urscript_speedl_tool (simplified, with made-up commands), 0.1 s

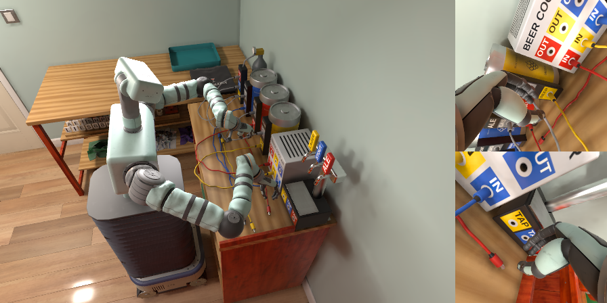R 173 1017 699, 5 95 -32, 100 -6 -1, 20, tips 12 23 104, 20 55 105, 5 56 105. L 76 927 985, -1 95 32, -98 6 -21, 20, tips 12 -23 104, 20 -55 105, 5 -56 105. Base. Camera 1114, -1 72 69, 100 1 0

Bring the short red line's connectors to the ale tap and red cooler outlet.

right: speedl(in_tool([0.042, -0.006, 0.128, 0.00, 0.00, 0.00]), a=5)
right: rq_move(191)
right: set_thumb([0.000, 0.000, 0.000])
right: set_index([0.000, 0.000, 0.000])
right: set_middle([0.000, 0.000, 0.000])
left: speedl(in_tool([-0.002, -0.047, 0.007, 0.00, 0.00, 0.00]), a=5)
left: rq_move(190)
left: set_thumb([0.000, 0.000, 0.000])
left: set_index([0.000, 0.000, 0.000])
left: set_middle([0.000, 0.000, 0.000])
set_base([0.000, 0.000, 0.00])
